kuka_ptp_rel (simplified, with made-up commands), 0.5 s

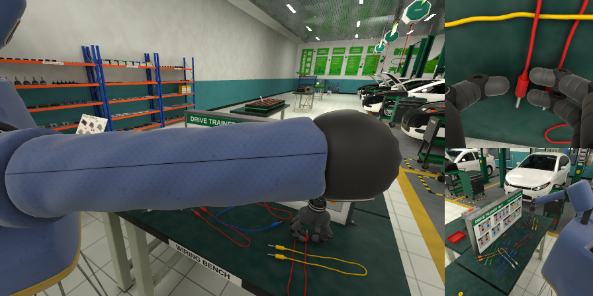R joints 101 39 -126 81 -52 11 7, 920 -350 11, 14 11 -98, -61 79 0, 23, tips 0 -24 159, 15 22 160, -15 22 160. Torso joints 718. Base. Camera 257 -688 642, 53 78 -34, 83 -56 1

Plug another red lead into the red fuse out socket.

PTP_REL {A1 -1.24, A2 0.11, A3 0.86, A4 -1.41, A5 -0.19, A6 -0.09, A7 -1.29}
GRIP(8.1)
SET_thumb({thumb_x 0.0, thumb_y 4.3, thumb_z 0.0})
SET_index({index_x 0.0, index_y -7.9, index_z 0.3})
SET_middle({middle_x 0.0, middle_y -6.1, middle_z 0.5})
